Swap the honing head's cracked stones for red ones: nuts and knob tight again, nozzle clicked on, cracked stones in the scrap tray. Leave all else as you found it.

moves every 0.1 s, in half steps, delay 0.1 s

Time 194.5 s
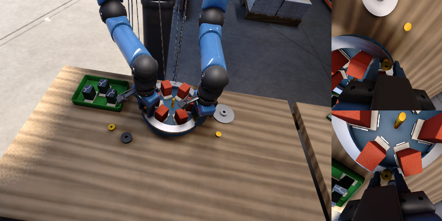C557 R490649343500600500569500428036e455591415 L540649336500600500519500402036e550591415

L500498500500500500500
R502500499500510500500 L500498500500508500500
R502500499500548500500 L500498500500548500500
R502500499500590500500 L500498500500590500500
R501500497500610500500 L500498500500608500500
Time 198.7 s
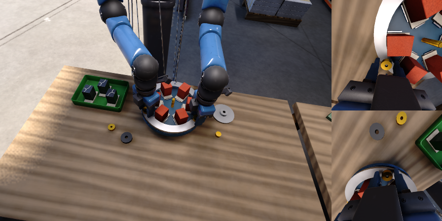C557 R489649343500600499425500566040e455591415 L540649336500600500472500596040e550591415

R500500500500386500500 L500500500500386500500
R500500500500384500500 L500500500500384500500
R501498502500384500500 L500498500500384500500
R501498502501386502500 L500498500500386500500
R500500500501386502500 L500498500500386500500
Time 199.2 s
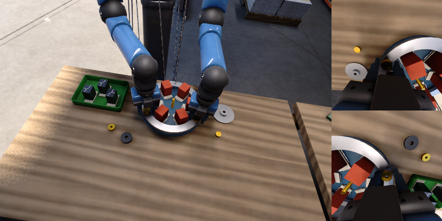C557 R490649343501600499407500463040e455591415 L540649336500600500402500519040e550591415

R500500500500384500500 L500500500500384500500
R500500500500384500500 L500500500500384500500
R500500500500384500500 L500500500500384500500
R500498500500386500500 L500500500498386501500
R500498500500386500500 L500500500498386501500
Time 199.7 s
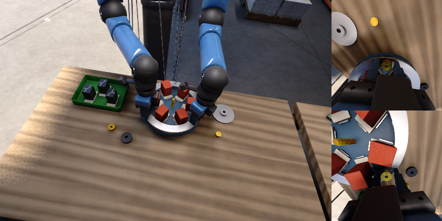C557 R490649343500600500489500401040e455591415 L540649336500600500438500422040e550591415

R500500500500384500500 L501498502500384500500
R501500502500384500500 L501498502500384500500
R500500500500386500500 L500500500500384500500
R498500501500394500477 L500500500500394500477
R498498501500434500500 L500500500500434500500
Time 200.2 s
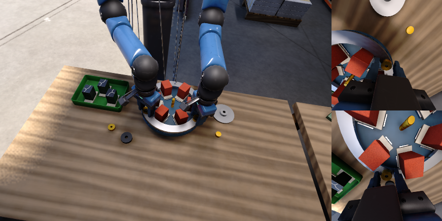C557 R490649343500600501583500445040e455591415 L540649336500600500541500409040e550591416

R500498500500476500500
L500498500500496500500
hold
hold
R501500502500508500500 L500498500500508500500
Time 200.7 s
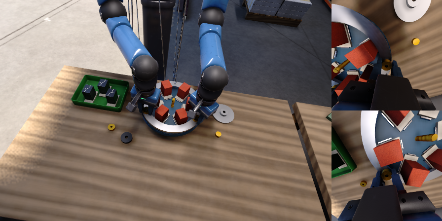C557 R489649343500600501596500472028e455591415 L540649336500600500566500425028e550591415

R501500502500550500500 L500498500500550500500
R501500502500592500500 L500498500500594500500
R501500502500612500500 L500498500500612500500
R501500502500616500500 L500498500500614500500
R502500499500618500500 L500498500500616500500
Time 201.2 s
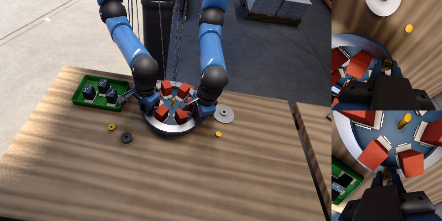C557 R489649343500600501565500424028e455591415 L540649336500600500514500401028e550591415

R502500499500618500500 L500498500500616500500
R502500499500618500500 L500498500500616500500
R502500499500618500500 L500498500500616500500
R501500497500618500500 L500498500500618500500
R503500496500616500500 L501498502500616500500
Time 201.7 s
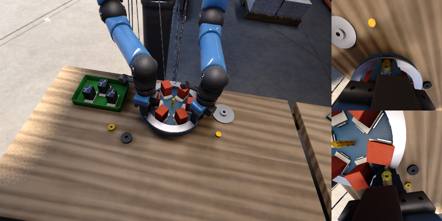C557 R489649343501600500462500408028e455591415 L540649336500600500418500442028e550591415

R503500496500616500500 L501498502500616500500
R502500495500618500500 L501498502500616500500
R500500496498618501500 L501498502500616500500
R500500496498618501500 L501498502500616500500
R500500496498618501500 L501498502502616499500
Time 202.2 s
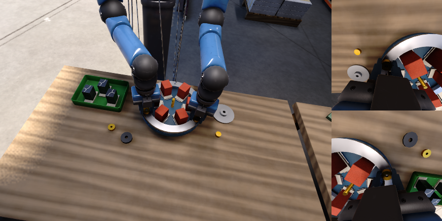C557 R490649344500600500400500492028e455591415 L540649336500600500412500547028e550591415

R499500494498618501500 L501498502502616499500
R497500495498618501500 L503498501500616500500
R497500495498618501500 L503498501500618500500
R497500495500618500500 L503500501499620498500
R498500496500620500500 L498500501499620498500
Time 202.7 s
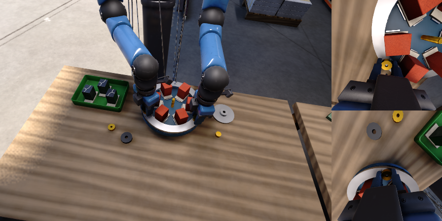C557 R490649343500600500446500584028e455591415 L541649336500600500500500600030e550591415

R499500498500622500500 L498500501500618500500
R502500499498612501500 L500500500500612500500
R503500496498572501500 L502500499500570500500
hold
R501500497
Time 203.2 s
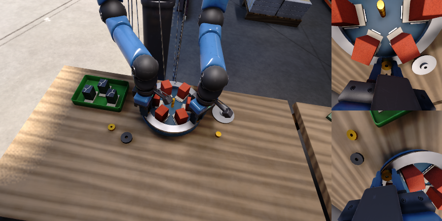C557 R489649343499600500538500592028e455591415 L540649336500600500581500559029e550591415

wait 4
L503500501
hold
hold
R499500498500530500500
R499500498500552500500
R501500497500540500500
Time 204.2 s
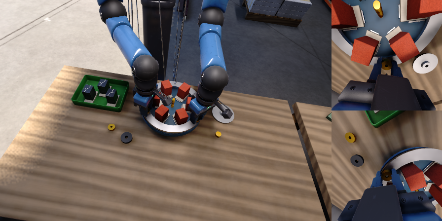C557 R489649343499600500546500589029e455591415 L540649336500600500582500557029e550591415

R501500497497518499500
hold
R499500498500502500500
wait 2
R499500498500502500511 L503500501502502499511
hold
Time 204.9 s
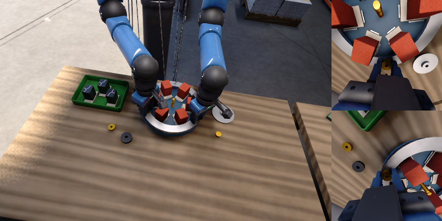C557 R490649343500600500561500579029e455591415 L540649336500600500582500557029e550591415

hold
hold
hold
hold
R500498500
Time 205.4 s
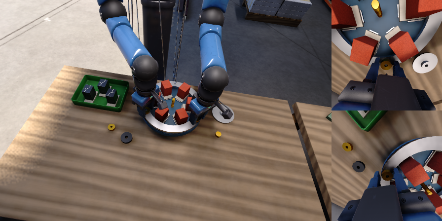C557 R489649343500600500562500579040e455591415 L541649336500600501583499556040e550591415

R500488500 L500490500
R500476500 L500478500
R501466502 L500464500
R501458502 L501456502
R500454500 L500454500
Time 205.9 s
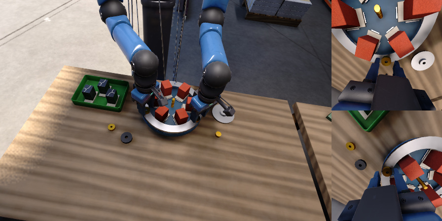C557 R490643343500600500562500579040e455591415 L541644336500600500583499556040e550590415

R498454501500496500508 L501456502500498500518
R493464499500480500500 L507464505500482500500
R489476497501460502500 L520474512500460500500
R478488494501434502500 L539486522500436500500
R466498489500412500500 L561496533500416500500
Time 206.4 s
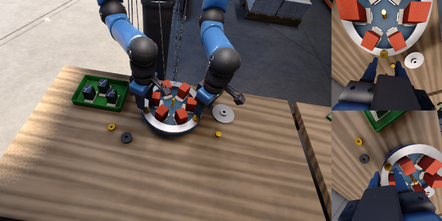C557 R488634342499600500543500591046e455591414 L544634338500600500569500572057e550591415

R454508487500404500500 L581510544500408500500
R444518485500402500500 L597522552500406500500
R438532484500402500500 L601542554500404500500
R438544484500402500500 L595558553502406499500
R438552484500402500500 L579574543502414499500
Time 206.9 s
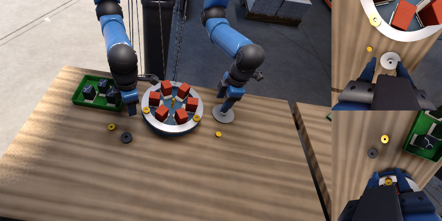C557 R473639338500600500455500589048e452591414 L568641350499600500488500599058e555593427

R438556482500402500500 L560580531499424498500
R440558483498402501500 L536574519499444498500
R445558482498402501500 L519560510502466499500
R454554487498408501500 L508542502502484499500
R466546489498420501500 L503526501
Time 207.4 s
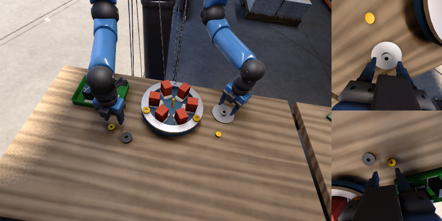C557 R457655334501600500402501519048e448591413 L580659357499600501438499579058e555594432

R479534495500442500500 L500512500
R490522499500464500500 L498504501
R496512500498482501500 L500500500
hold
R500500500
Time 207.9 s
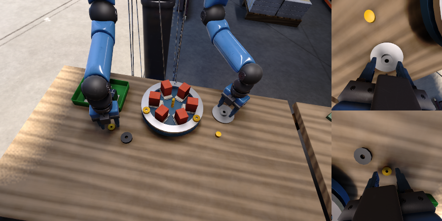C557 R453662333501600500402500479048e447591412 L580662357500600501438499578058e555594432

L500500500
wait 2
R500506500
R500516500503500501500
R500522500
R500524500500500500500
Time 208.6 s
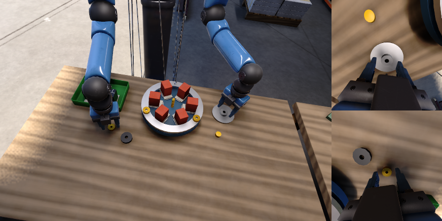C557 R453664333500600500402500479048e447591411 L580662357500600501438499578058e555594432

R500520500
R500512500500500500470
hold
R501502502
hold
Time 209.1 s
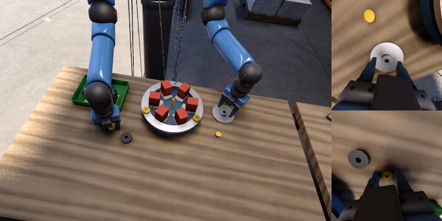C557 R453668332500600500402500479048e447590409 L580662357500600501438499578058e555594432

hold
hold
R500498500500500500490
R498488501500500500490
R498476501
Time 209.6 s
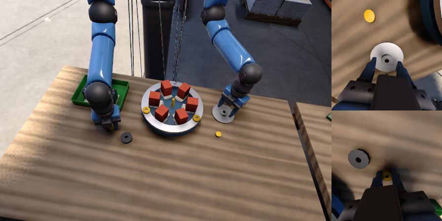C557 R453668333500600500402500479029e447590410 L580662357500600501438499578058e555594432

R500464500
R503456501500496500500
R507448505500480500500
R515444510500458500500
R527442520500432500500
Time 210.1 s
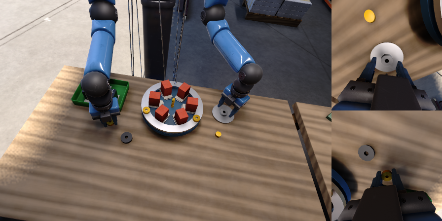C557 R454657333500600500405500469029e447591412 L580662357500600501438499578058e555594432

R541440532500410500500
R556440544500400500500
R569444551501398502500
R574448555503400501500
R574452555502400499500
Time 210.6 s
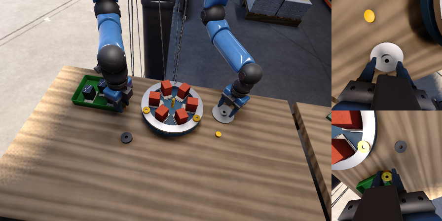C557 R469641344499600500463499407029e449593420 L580662357500600501438499578058e555594432

R574462555502398499500
R574472555502398499500
R574480555502398499500
R574486555500400500500
R576490554500400500500
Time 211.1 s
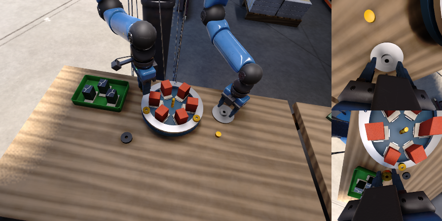C557 R489632359499600500555500417029e450593426 L580662357500600501438499578058e555594432

R576494554502400499500
R576498554502400499500
R573500554502398499500
R572500552501398497500
R566502550501400497500
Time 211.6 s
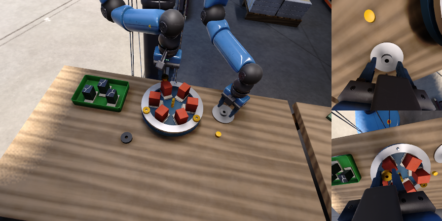C557 R509631374499600500600501498029e453593428 L580662357500600501438499578058e555594432

R555506543500408500500
R542510531500418500500
R527514520502440499500
R514520508502464499500
R504526503500482500500
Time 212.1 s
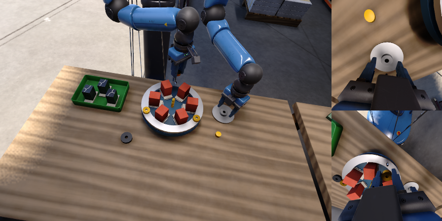C557 R521634383500600500576500565029e457593428 L580662357500600501438499578058e555594432

R501530502
R500528500
R500522500
R498512501
R500504500
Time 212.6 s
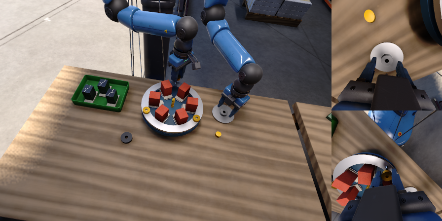C557 R521641383499600500573500569029e456593428 L580662357500600501438499578058e555594432

R500500500
hold
hold
R500506500
R498512501501500497500
R498518501
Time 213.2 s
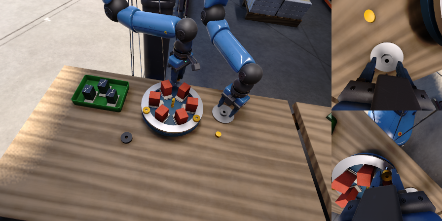C557 R521643383500600500573500569029e456593428 L580662357500600501438499578058e555594432

R498522501
R498518501
R500510500
hold
hold
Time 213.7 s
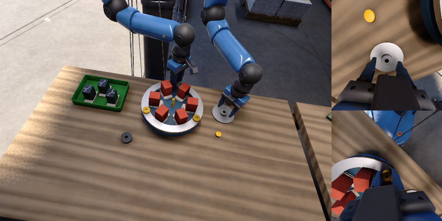C557 R521647383501600500573499569029e455593429 L580662357500600501438499578058e555594432

hold
R500506500
R500514500500508500500
R500510500500550500500
R500504500500594500500
R500504500500614500500
